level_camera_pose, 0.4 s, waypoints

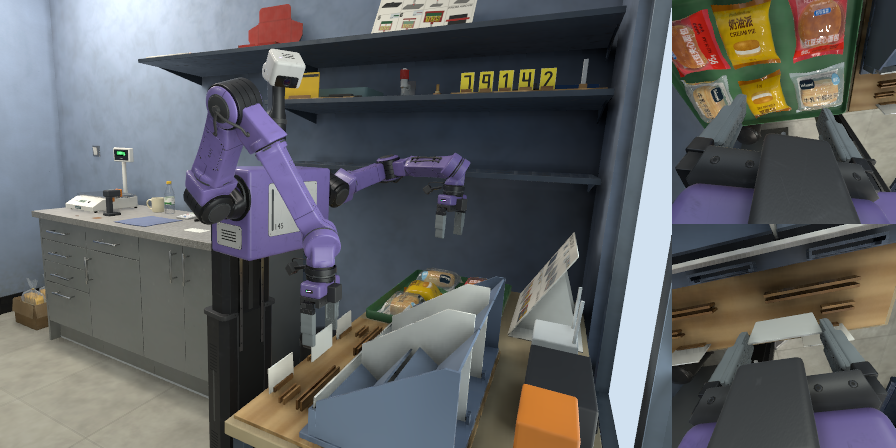R -21 399 873, 3 100 -1, -47 1 -88, 89. L 375 247 1317, -1 100 1, -74 0 -67, 94. Base. Camera 1359, 1 17 98, 100 -3 0
R495600468503600499453501412089 L594562579499600501426500433094 B500500500

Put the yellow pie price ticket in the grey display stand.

R500598441500600500453500412080
